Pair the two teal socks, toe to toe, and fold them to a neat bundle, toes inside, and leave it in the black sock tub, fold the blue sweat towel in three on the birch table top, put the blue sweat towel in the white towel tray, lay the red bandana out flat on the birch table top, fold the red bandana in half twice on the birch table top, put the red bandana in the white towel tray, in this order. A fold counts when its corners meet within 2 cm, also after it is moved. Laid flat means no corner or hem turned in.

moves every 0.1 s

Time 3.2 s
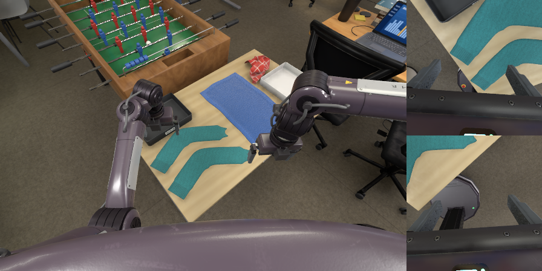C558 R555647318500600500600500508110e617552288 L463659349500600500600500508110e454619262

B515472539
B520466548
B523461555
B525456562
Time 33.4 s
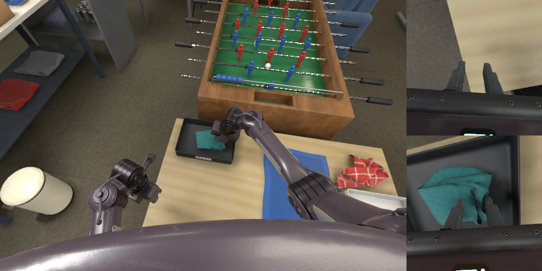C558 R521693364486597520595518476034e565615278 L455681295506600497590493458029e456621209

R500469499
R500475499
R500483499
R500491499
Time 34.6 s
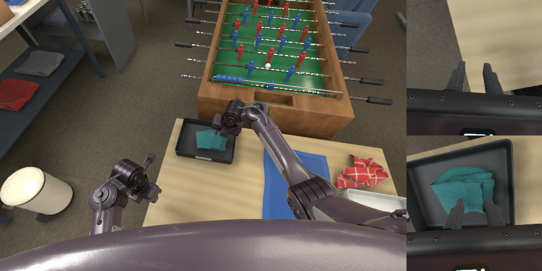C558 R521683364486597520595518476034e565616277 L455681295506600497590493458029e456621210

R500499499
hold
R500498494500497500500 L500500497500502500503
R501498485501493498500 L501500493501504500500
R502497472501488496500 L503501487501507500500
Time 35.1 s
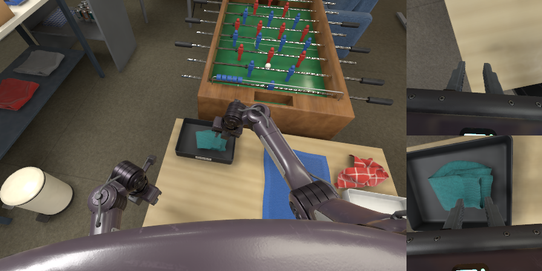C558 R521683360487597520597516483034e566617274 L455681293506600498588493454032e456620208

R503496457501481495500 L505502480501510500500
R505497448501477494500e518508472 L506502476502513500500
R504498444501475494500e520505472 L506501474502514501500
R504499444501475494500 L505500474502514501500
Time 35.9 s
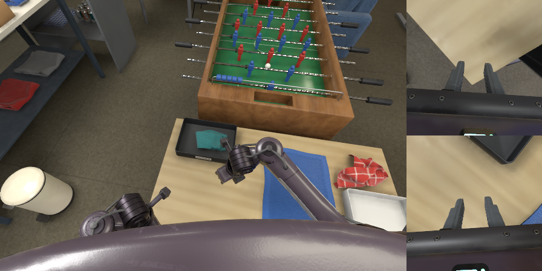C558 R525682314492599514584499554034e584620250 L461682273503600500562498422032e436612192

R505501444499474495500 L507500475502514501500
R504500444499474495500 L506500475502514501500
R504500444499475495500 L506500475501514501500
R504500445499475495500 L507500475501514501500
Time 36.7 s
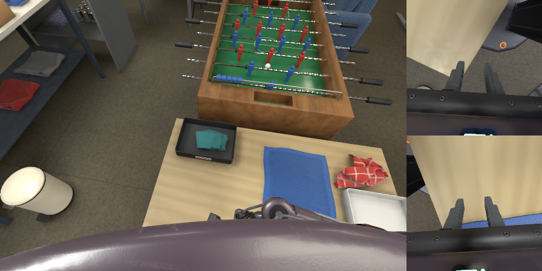C558 R529683266498600508520492598034e609605246 L467683252501600504523504403032e393598210

R503515450498477497500e514482526 L505515476501513501500e484495536
R504517456498481498500e506490521 L504516478501511501500e493500526
R504513467498486499500e500496519 L504512482500508501500e499503517
R503508480499491499500e497499515 L502508489500504501500
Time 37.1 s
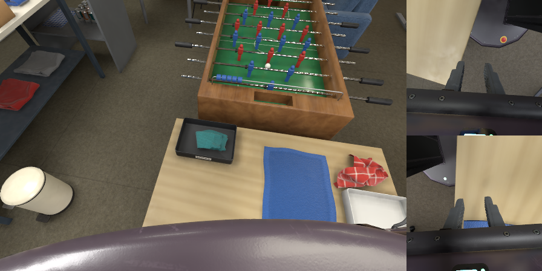C558 R530689250499600505494495600034e613600256 L468689244499600505509505400032e388597223

R500503490e498501506 L501503495500502500500
hold
R500500499500500500500
L501500499
B500498499
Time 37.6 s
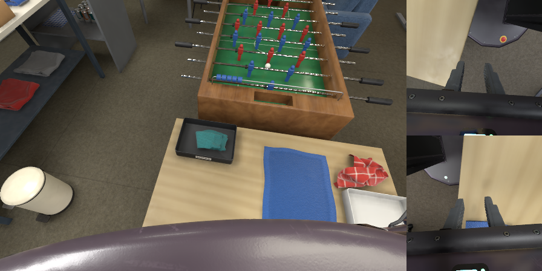C558 R530690248500600505492495600034e612600258 L468690243500600505507505400032e388597224

B500492496
B499482491
B498471487
B497461482
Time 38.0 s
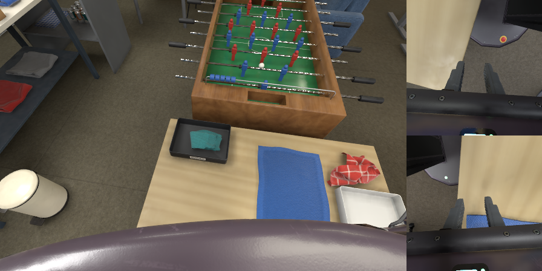C558 R532689248500600505492495600034e615599258 L470690244500600505508505400032e391597224

B497454478
B496447475
B495443474
B495441472
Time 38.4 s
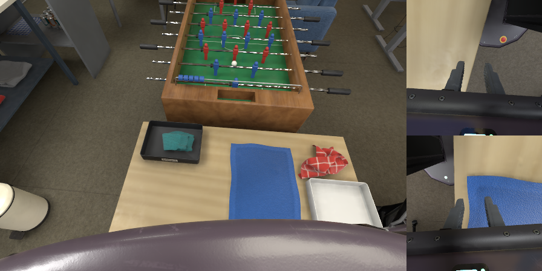C558 R531690248500600505492495600034e612600258 L468690243500600505508505400032e388597224

B495440471
B495440472
B496442473
B496445474
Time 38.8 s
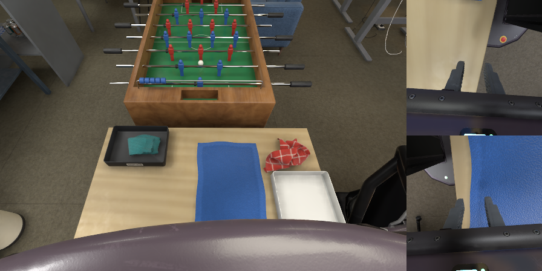C558 R530690248500600505492495600034e612600258 L468690243500600505508505400032e388597224

B496451477
B497458480
B498467484
B498476488
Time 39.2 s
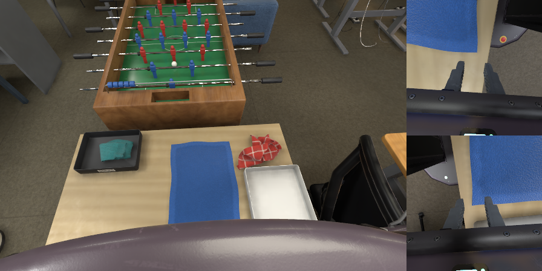C558 R529690248499600505492495600034e610600258 L467690243499600505508505400032e386597224

B499486494
hold
L498500499
hold
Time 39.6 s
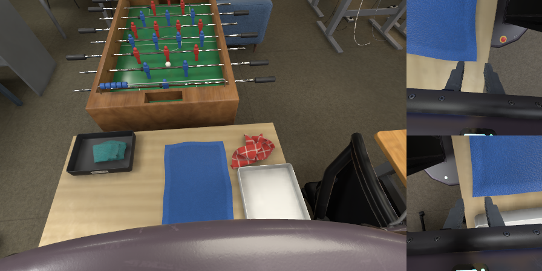C558 R530690248500600505492495600034e611600258 L468690243500600505508505400032e387597224

hold
hold
R502505500 L502504500
R502510501 L502510500
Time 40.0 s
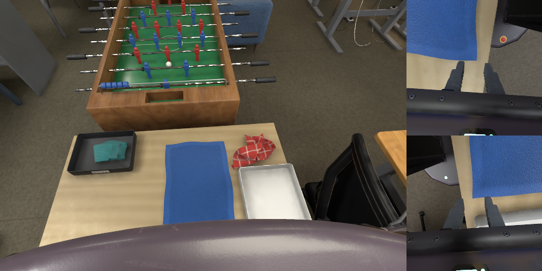C558 R530691248500600505492495600034e612600258 L468691244500600505508505400032e388598224

R502517502500499500500 L502517501500499500500
R502522503 L502522501
R502523503 L502522501
R502520501 L501520500
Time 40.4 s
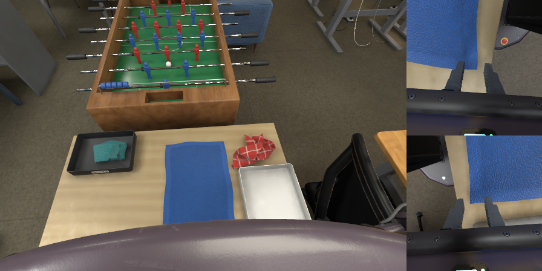C558 R531699250500600505492495600034e610602259 L469699244499600505508505400032e392602224

R501516499 L501516500
R500511499 L500511499
R500506499 L501506499
R500503500500500500492 L500503499501500500494
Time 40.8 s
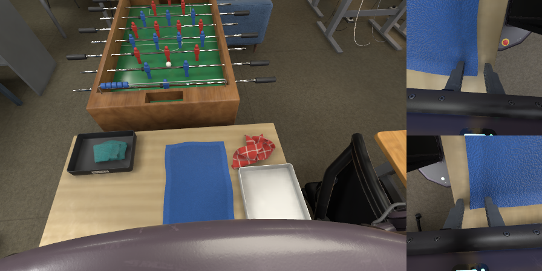C558 R531704250500600506492494599034e608603260 L469704245499600505509505401032e394604224

R500503501 L500503501500500500500
R500503503500499500486 L499503503499500500487
R500503505 L499503504
R500503503499500500490 L499503505500500500481
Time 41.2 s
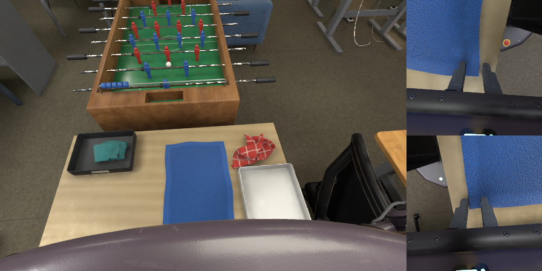C558 R531704252499600506491494599021e608603261 L469704246500600506509506401020e394604224

R500503503 L499503502
R501504504499500500492 L498504504500500500492
R501504506500500500492 L498504505500500500492
R501504504500500500495 L497504505
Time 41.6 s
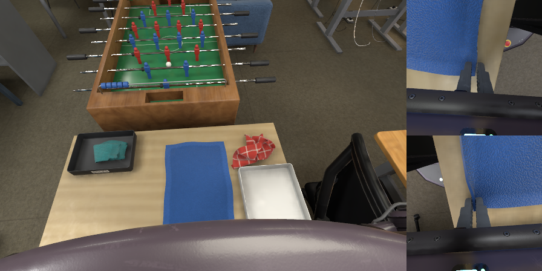C558 R531704253499600506491494599006e608603261 L470704248500600506508506401008e394604225

R501504504 L497504504
hold
R501502503 L498502503
R501499504 L497499504
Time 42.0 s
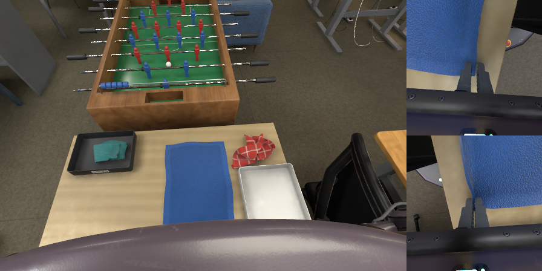C558 R531704254499600505491494599003e608603260 L470704248500600506508506401008e394604224

R501492507 L497493507
R501485508 L497486508
R501485506 L499485506500500501495
R500488504 L500489503
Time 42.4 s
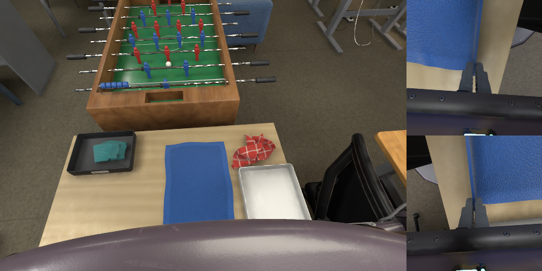C558 R531699256499600505491495599003e610602258 L469699251500600505508505401004e393602223

L500494501
hold
R500500499
hold
hold
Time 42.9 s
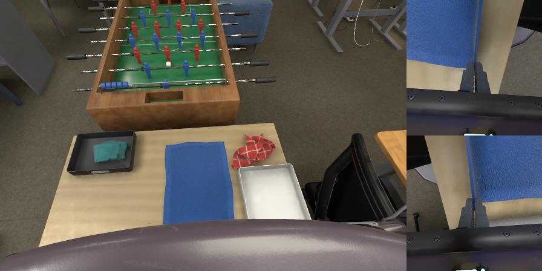C558 R531698257499600505491494599003e610601258 L469697251499600505508505401002e393602222

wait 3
R500500499
hold
hold
R500494507 L500494507
R500487516501500500500 L501487517501500500500
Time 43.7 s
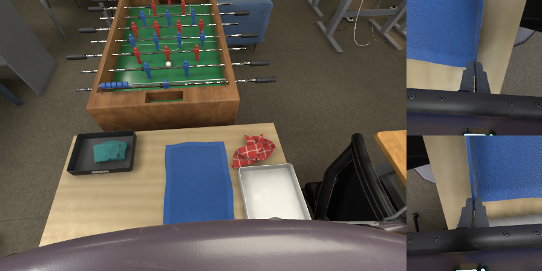C558 R531696260499600506491494599003e610601258 L469696254499600506508506401002e393602222

R501478528502500500500 L503478529502500500500
R502472539503500500500e499502497 L504471539503500500500
R502471544e492508500 L502470545503500500500
R501475547502500499500e485514505 L500474547
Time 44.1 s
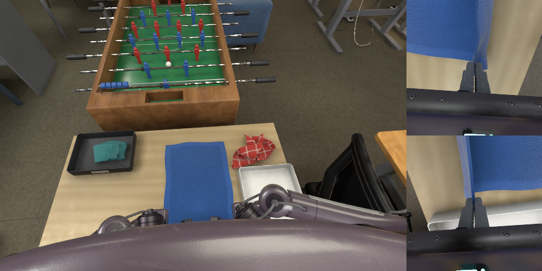C558 R531684277498600509491491599003e610602257 L470684271500600509508509401002e402608213

R500484550502500499500 L497483551502500501500
R498494552 L495493553
R497504550499500499500 L495504552499500501500
R496513546497500499500 L495513547497500500500
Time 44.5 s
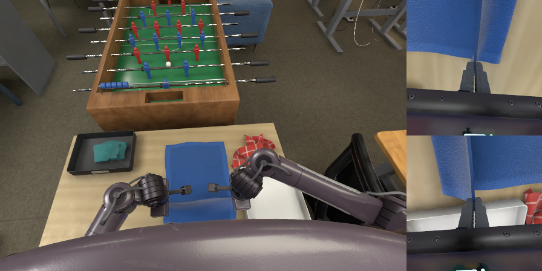C558 R530683299499600508491492599003e601607264 L468683294499600508508508401002e428620212

R496521539495500500500 L496521540496500500500
R497527533494500500500 L497526534495500500500
R497528528496500500500 L497527529496499500500
R497526525498500500521 L497525526497499499522
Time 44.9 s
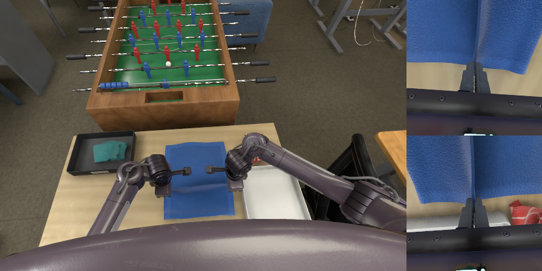C558 R529695313500600501491499600003e592609272 L467695308499600500509501400002e435624228

R498520522499500500500 L497520521
R499514518 L499515518
R500508512 L499509513
R499504507 L499503508
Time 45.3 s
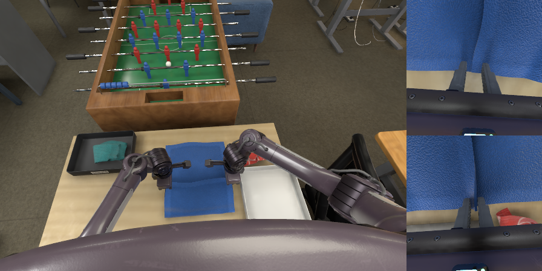C558 R528701321500600500491500600019e587610276 L466700316500600500509500400024e434624238

R499501503
R500499501 L500499500
R500495501 L500496500
R500491502 L500491502
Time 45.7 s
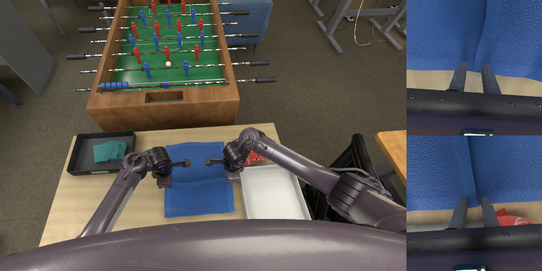C558 R528700322499600500491500600024e586610277 L466699317500600500509500400024e434624239

R500483503 L500483503
R500476503 L500477503
R500478502 L500478502
R500485501 L500484501
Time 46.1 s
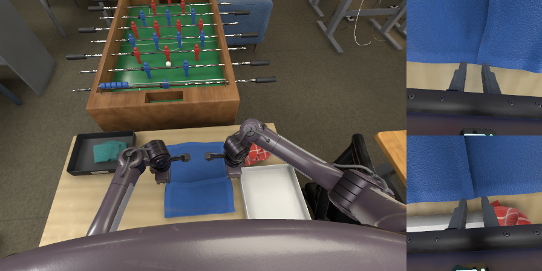C558 R528691323499600500491500600024e587609278 L466691318500600500509500400024e440625238

R500492500 L500492500
hold
R500499499
hold
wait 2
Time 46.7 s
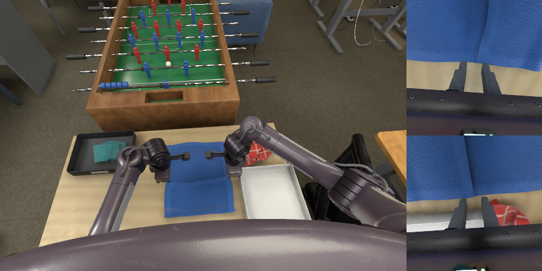C558 R528690324499600500491500600024e587608279 L466690318500600500509500400024e441625238

R499496507500500500509 L499496507500500500509
R497493518 L497493518
R496493532499500500500 L496493533499500500500
R495495544498500499500 L495495544498501500500
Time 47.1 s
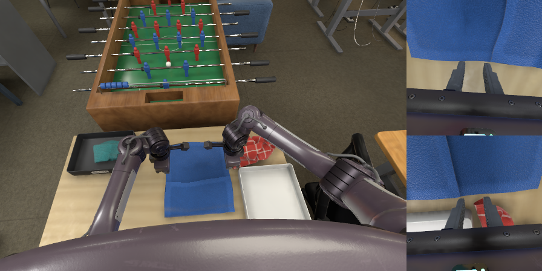C558 R527688335500600499491501600033e582607284 L465688329500600499509499400033e443624246

R494497551498500499500 L495496550498500500500
R493499550498500500500 L494498551498500500500
R495502543499500500500 L495502544
R496505536499500500500 L496505536500500500500
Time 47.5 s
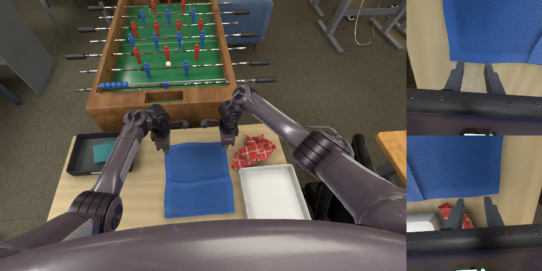C559 R524689355500600495491505600033e567599297 L463688349500600495508495400033e443615268

R498506530 L496507529500500500500
R499508524e457480515 L497508522500500500500
R500508514e463484509 L498508514
R500505502500500499500e479490504 L499504506
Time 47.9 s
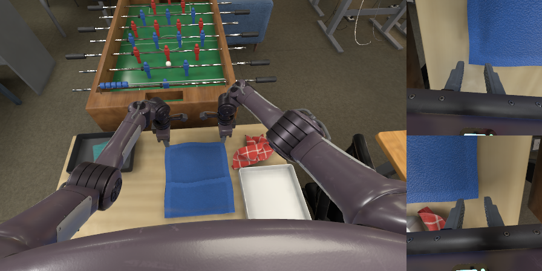C559 R523692364500600495491505599033e551590303 L461692359500600495508495400033e443606281

L500499500
hold
hold
hold
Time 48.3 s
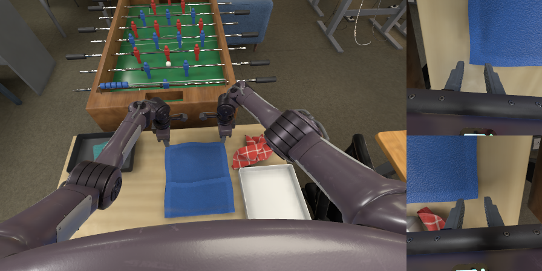C558 R523693365500600495491505599033e549590304 L461692359500600495508495400033e443606282

hold
R501497496 L500498498
R502496495 L500498497
hold
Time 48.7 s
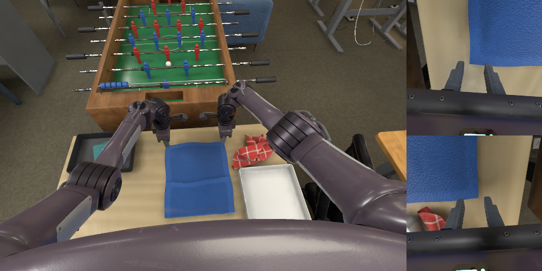C559 R524692364501600495491505599033e551591303 L461692359500600495508495400033e443606281

hold
hold
hold
R500503498 L500504498
R500510498e485495501 L501511498
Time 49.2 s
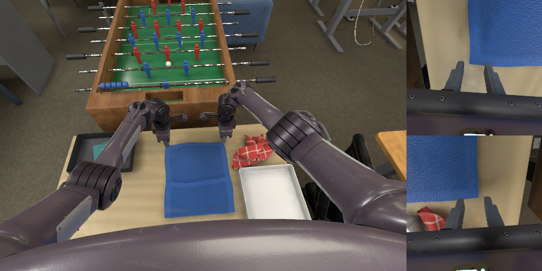C558 R523693364500600495491505599033e549590304 L461693359500600495508495400033e443606281

R501517497e485498499 L501519498
R501523496e489504495 L500523497500499500500
R501521495e496511492 L500520497
R502515495 L500514498
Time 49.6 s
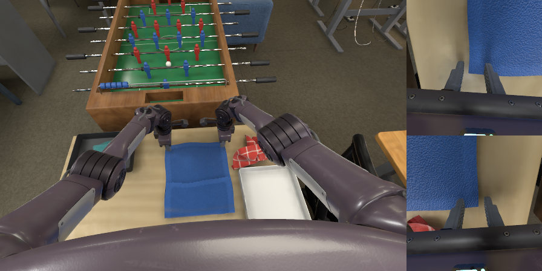C559 R524703364500600494491506599033e545592301 L462703358500600494509494401033e446601286

R502507497 L500507497e510490509
R501502496501500500493e502508494 L500502497501500500492e505498501
R502503495e505512492 L500503494e501504497
R502503493500500500487e507513492 L500503492500500500486e498508494
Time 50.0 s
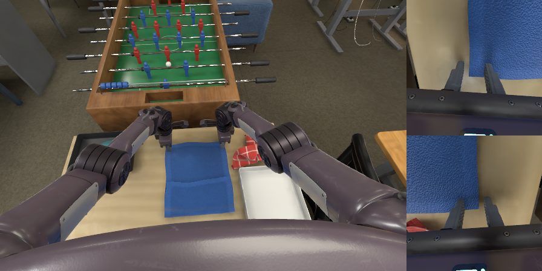C558 R523704365500600495491505599028e546596300 L462704360500600495509495401033e448599289

R502503493e508513491 L500503491
R502503493500500500490 L500503493500500500490
R502503491500500500490 L500503491500500500490
R502504489500500500494 L499504489500500500494
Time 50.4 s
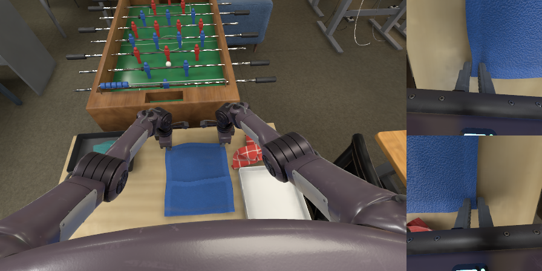C558 R524704363500600495491505599011e549600296 L462704358500600495509495400012e446603285

R502504488500500500494 L499503488499500500494
R503505488 L499505489
L499505491
hold
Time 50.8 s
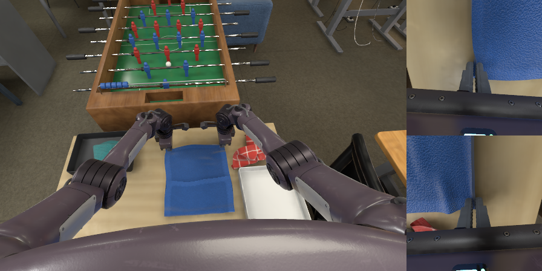C558 R523703362499600496491504600006e552604294 L462704357501600495509495400003e445606283

R502504492499500499490 L497502494
R502501491 L497499492
R503495490 L499492490
R503489489 L499485490
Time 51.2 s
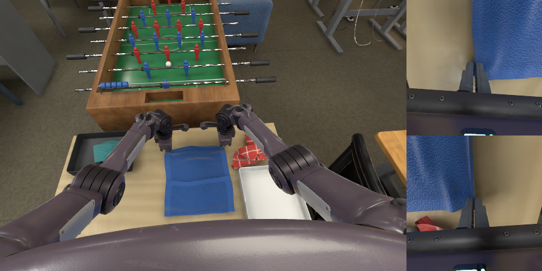C558 R524702360500600495491505599003e554606291 L463702354501600495508495401003e444608279

R502486490 L499484491
R502487493 L500487492500500500495
R502492495 L499492495
hold
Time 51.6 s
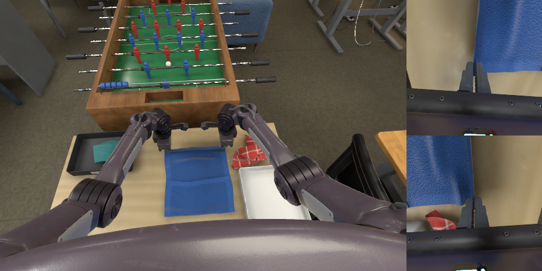C558 R524697357500600495491505599003e557610286 L462697352501600495509495401002e443612274

hold
hold
hold
hold
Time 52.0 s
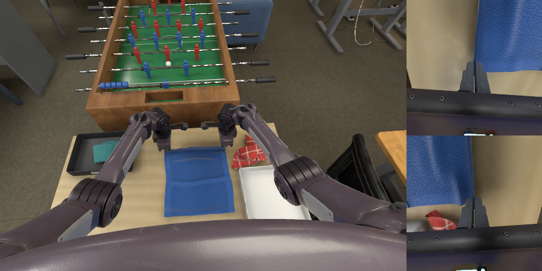C558 R524697357500600495491505599003e557610286 L462697352501600494509494401002e443612274

hold
hold
hold
R500492493501500500500 L500492492502500501500
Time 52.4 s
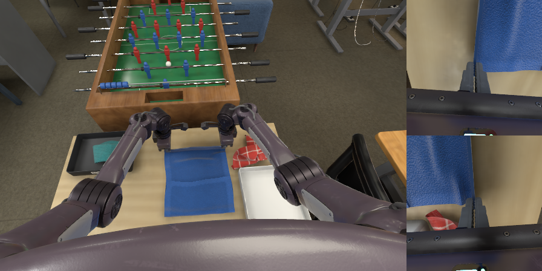C559 R524697356500600495491505599003e557610286 L462697351501600495509495401002e443612274

R500483485502500500500 L500483484503500501500
R500472473504500501500 L501472473504500501500
R501462466506500501500 L501462465506500500500
R501457462507499500500 L501457461507499501500
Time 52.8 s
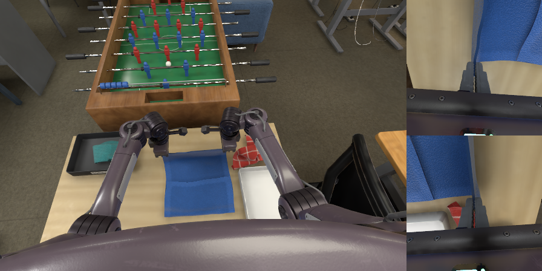C558 R524683345499600503491497600003e559619271 L463683339500600503509503400002e443621257

R501458462507499500500 L501458460507499501500
R503466459506500500500e475512443 L501466457506500501500
R504476455506500500500e489508439 L501476454506500501500
R505488451507500500500e515505444 L502488451506499501500
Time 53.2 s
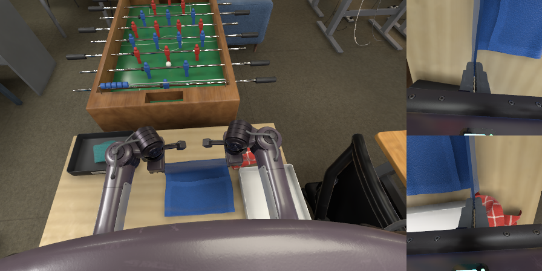C558 R526670327498599514490486599003e551625246 L463670321499599513510514401002e449625234

R506501450506500500500e543501455 L504501449506499501500
R504514455504500500500e569494474 L505514455505500501500
R503525462503499500500e584485493 L504525462503500500500
R502534467e583477509 L504534467501500500500
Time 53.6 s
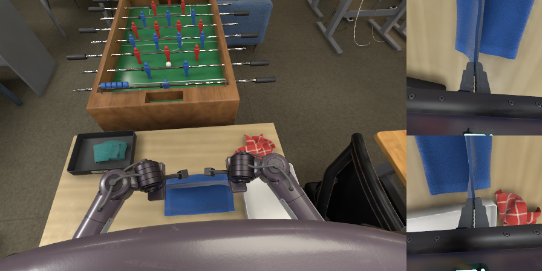C558 R527677309499598520490480597003e578622235 L466677303498598520510520402002e426621220

R502539468e571472520 L504538468
R503538469501500501500e553472523 L502538469501500500500
R504536469501500501521 L501536470501500499522
R504529473 L500529473
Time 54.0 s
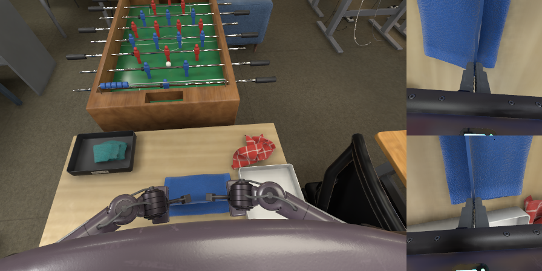C558 R528693295498598520490480597003e602611242 L467693290498598520510520403002e403611226

R504523478 L500523477
R503515484 L500515484
R502508489 L501508489
L501503493
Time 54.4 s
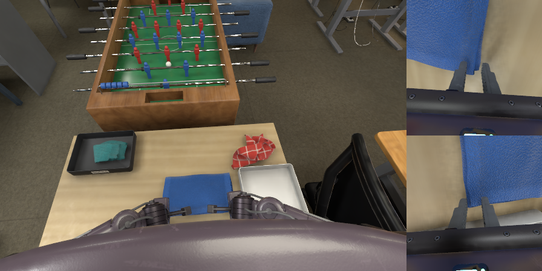C558 R529699290498598521490479597024e605608245 L467699284498598520510521403024e399609228

R500500497 L500500497
R500497497 L500496497
R500493495 L501493495
R501485492 L501485492
